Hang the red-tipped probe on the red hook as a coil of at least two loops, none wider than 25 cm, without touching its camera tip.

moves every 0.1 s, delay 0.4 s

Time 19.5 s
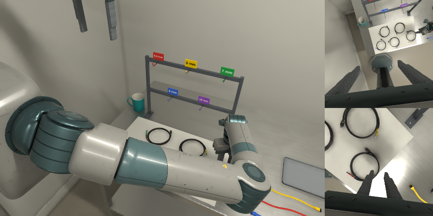C539 R570715408500600500599500515035e550626327 L445574441500600500586500448128e362509462

hold
R498498500
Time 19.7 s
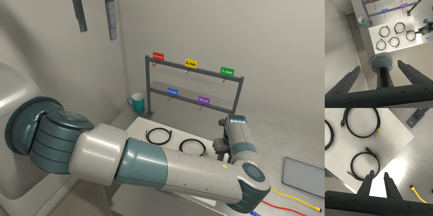C539 R570715408500600500599500515035e550626328 L445574440500600500586500448128e362509462

hold
R498498499
R498498499
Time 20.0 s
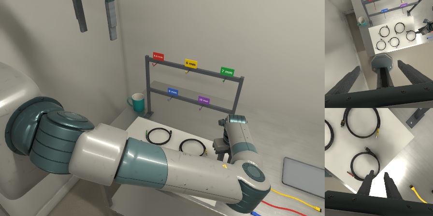C539 R570715408500600500599500515035e550626328 L445574440500600500586500448128e362509462

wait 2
R499507500
R499517501
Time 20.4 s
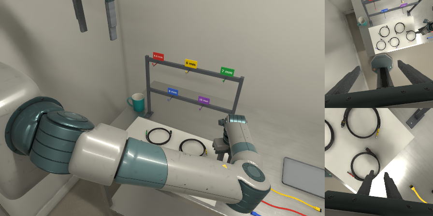C539 R570715408500600500599500515035e550626328 L445574440500600500586500448128e362509462

R500527501
R500530501500500499500e495513512
R500528501
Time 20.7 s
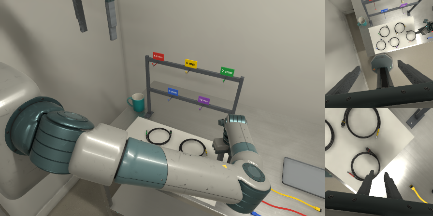C539 R570715408500600500599500515035e550626328 L445574440500600500586500448128e362509462

R499524501
R500519500
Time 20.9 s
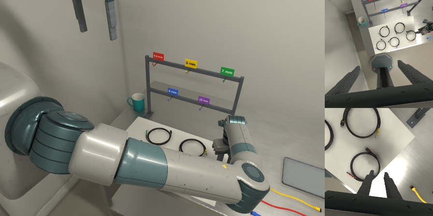C539 R570719408499600500599501515035e549628329 L445574440500600500586500448128e362509462

R499514499
R499508499
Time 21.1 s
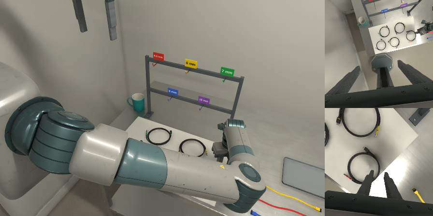C539 R570723408500600500599500515035e549630330 L445574440500600500586500448128e362509462

hold
hold
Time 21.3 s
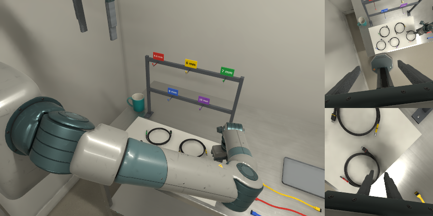C539 R570728409500600500599500515035e548632332 L445574440500600500586500448128e362509462

hold
R499501500
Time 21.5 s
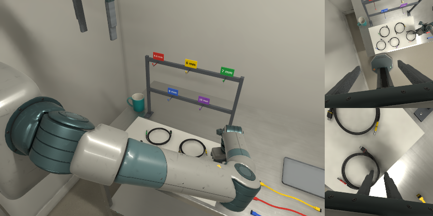C539 R570731409500600500599500515035e547633332 L445574440500600500586500448128e362509462

R499502500
hold
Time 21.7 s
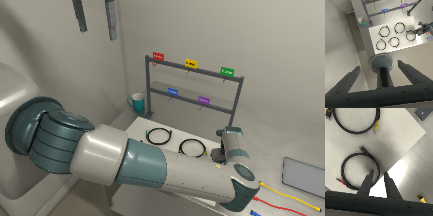C539 R570731409500600500599500515035e547633332 L445574440500600500586500448128e362509462

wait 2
R499501500
R499499500500500500465
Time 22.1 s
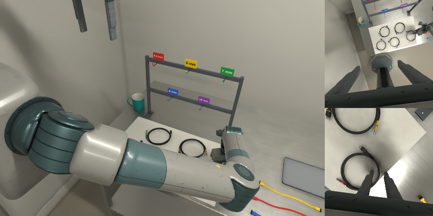C539 R570731409500600500599500515035e547633332 L445574440500600500586500448128e363509462

hold
hold
hold
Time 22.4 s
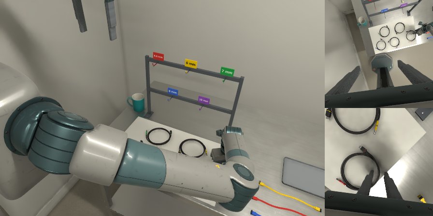C539 R570731409500600500599500515035e547633332 L445574440500600500586500448128e363509462

R498497499
R496486499
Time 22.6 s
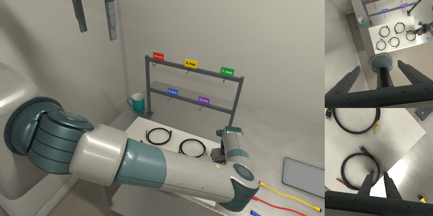C539 R571731409500600500599500515018e547633332 L445574440500600500586500448128e363509462

R494472499
R492455499500498499500
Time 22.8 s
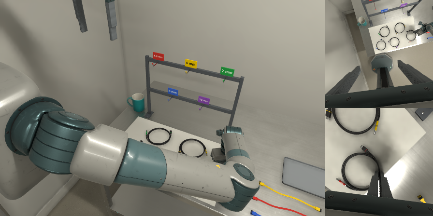C539 R570731409500600500599500515005e547633332 L445574440500600500586500448128e362509462

R490445499500494499500
R489442498501488499500e510473487
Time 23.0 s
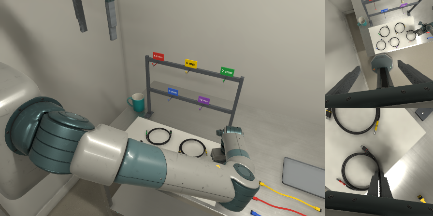C539 R570731409500600500599500515005e547633332 L445574440500600500586500448128e362509462

R489443499501482499500
R489446499501478499500
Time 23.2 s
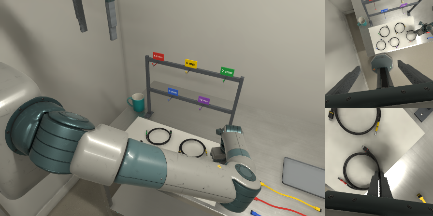C539 R570728409500600500599500515005e548632331 L445574440500600500586500448128e362509462

R490447500502476499500 L498500500
R489447501502476499500
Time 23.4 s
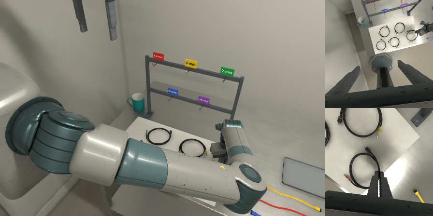C539 R568719408501600500599499517005e549628328 L445574440500600500586500448128e362509462

R486447503502476498500
R479446511502478497500
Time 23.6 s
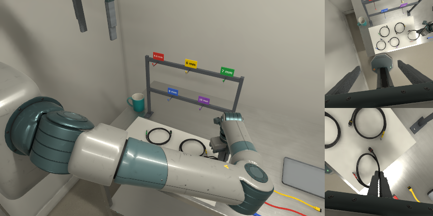C539 R567710408502600501596498526005e551623325 L445574440500600500586500448128e362509462

R471447520503480496500
R464452529503484496500e504489522
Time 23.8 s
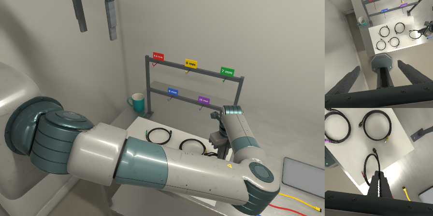C539 R565699408503600503590496543005e553617322 L445574440500600500586500448128e362509462

R460458536503488495500
R457464541503491495500
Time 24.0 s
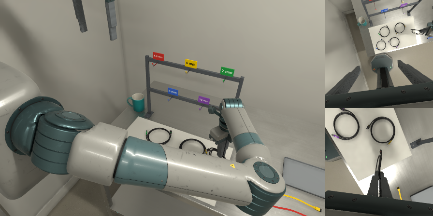C539 R563690409504600505583494555005e553614321 L445574440500600500586500448128e362509462

R456466543503494495500
R455468543504495495500
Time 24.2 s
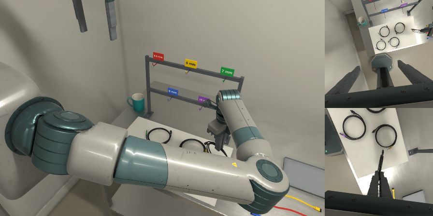C539 R558681412505600508576491564005e554612323 L445574440500600500586500448128e362509462

R454468543504495495500
R454468543504495495500e493495554
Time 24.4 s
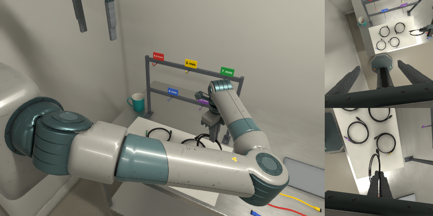C539 R551674419508599510571488569005e554611329 L445574440500600500586500448128e362510462

R454468544504494495500
R455468544504494495500
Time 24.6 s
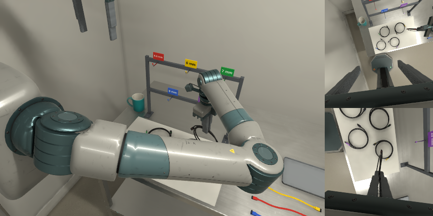C539 R544669426510599512568484571005e554611337 L445574441500600500586500448128e362509462

R455468544504494495500
R455468543504495495500
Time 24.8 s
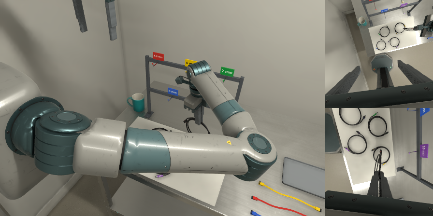C539 R536663433513598515566480573005e553611346 L445574440500600500586500448128e362509462

R454468543504495495500e479486559
R454468543504495494500e476482559
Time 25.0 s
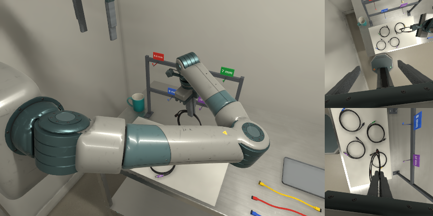C539 R530659439515598517563478574005e552610351 L445574440500600500586500448128e362509462

R454467544504495494500
R454467543504495494500
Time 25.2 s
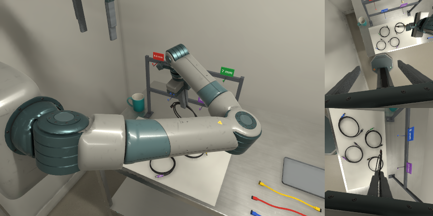C539 R523654447517597519560474576005e550609361 L445574440500600500586500448128e362509462

R455468543504495495500
R455468543504494495500
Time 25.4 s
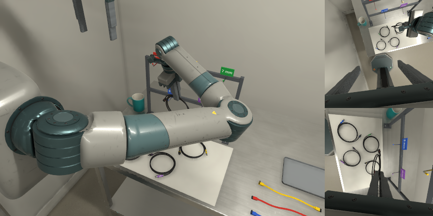C539 R513648456520595523556470577005e544605375 L445574441500600500586500448128e363509462

R455468543504494495500e464477548
R455468543505494495500e461476546
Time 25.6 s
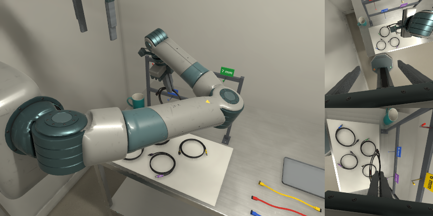C539 R506642464522594525553467578005e540602385 L445574440500600500586500448128e362509462

R456469541505495495500e461475542 Le502502502
R462473536504496495500
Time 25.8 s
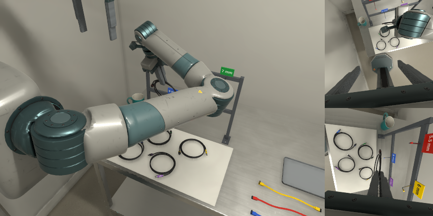C539 R500638469524593527550464579005e537600390 L445574441500600500586500448128e362509462

R470479528503497496500
R482485517
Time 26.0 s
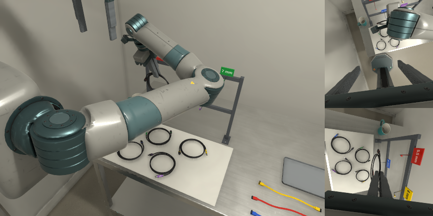C539 R491632478526592530545461580005e527594402 L445574441500600500586500448128e362509462

R491492507502498499500
R498497500501499500500
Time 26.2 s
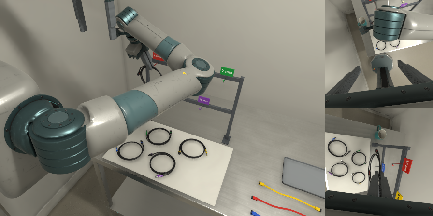C539 R483626486528590533542457580005e521590408 L445574441500600500586500448128e363509462

hold
hold
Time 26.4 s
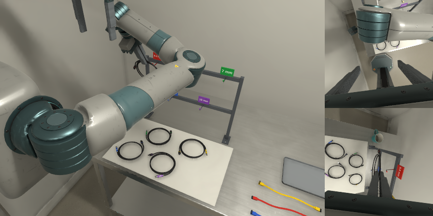C539 R479624490529589535540456580005e518589411 L444575441500600500586500448128e362509462

hold
hold
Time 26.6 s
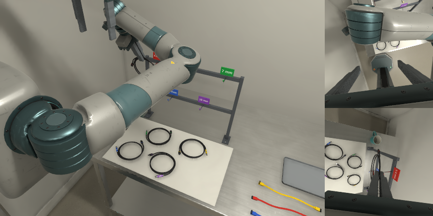C539 R477622492530588536539454580005e516588412 L444574441500600500586500448128e362509462

hold
R500499498
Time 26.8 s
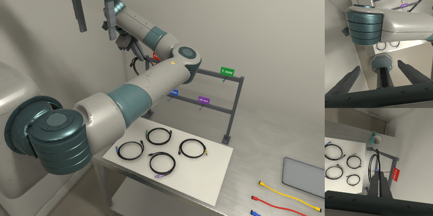C539 R477622492529588536538454580005e516588412 L445574441500600500586500448128e362509462

hold
hold
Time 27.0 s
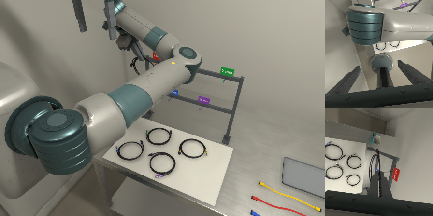C539 R477622492529589536539454580005e516588412 L445574441500600500586500448128e362509462

hold
hold
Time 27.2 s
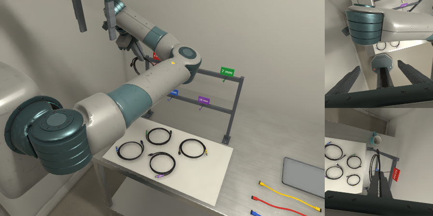C539 R477622492529589536539455580005e516588412 L444574441500600500586500448128e362509462

R504499508
R510499517
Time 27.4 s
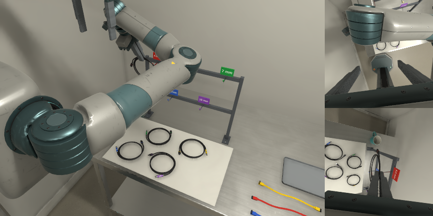C539 R477622492529589536539455580005e516588412 L445574441500600500586500448128e362509462

R514498526
R516498529
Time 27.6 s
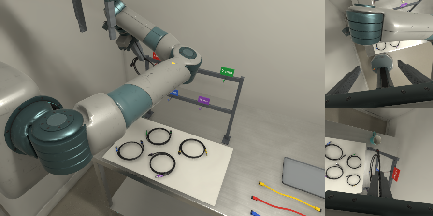C539 R477622492529589536539455580005e516588412 L445574441500600500586500448128e362509462

R517498531
R517500530e491496506
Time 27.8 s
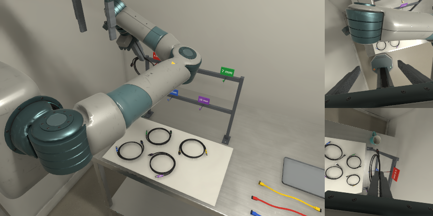C539 R478622494529589536539455580005e516588413 L444574441500600500586500448128e362509462

R513508524e492500506 Le502502501
R509517516
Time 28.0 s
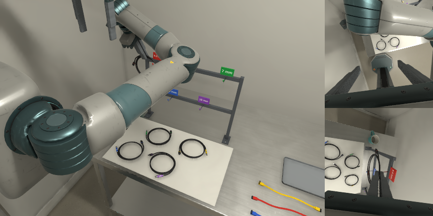C539 R481622499529589535539455581005e514587414 L445574441500600500586500448128e362509462

R505525508
R502528502
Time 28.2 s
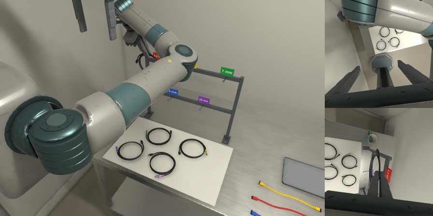C539 R484622505529589535539455581005e513587415 L445574441500600500586500448128e362509462

R501526499
R500521498
